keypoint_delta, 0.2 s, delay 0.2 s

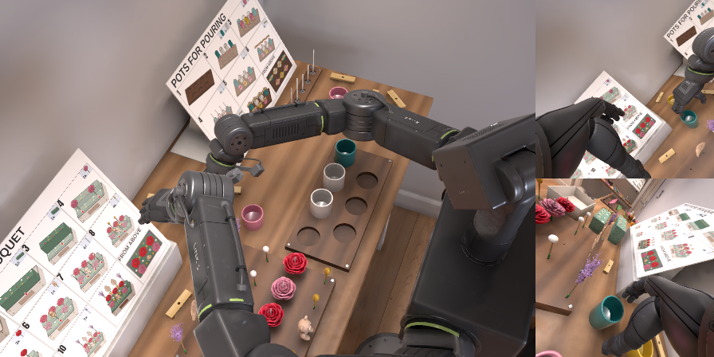R -168 1095 710, 0 100 -1, -72 -1 -70, 67, tips 13 -1 105, 20 79 105, 5 79 105, -8 34 55, -18 33 50. L -192 861 538, 0 100 0, 83 0 -56, 81, tips 13 10 103, 18 -89 104, 3 -90 105, -11 -90 102, -24 -88 86. Base. Camera 1993, -3 81 59, 100 4 0

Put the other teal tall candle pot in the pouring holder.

R484520475502499509499500499t500500500i500500500m500501500r500500499l500500500 L500500500
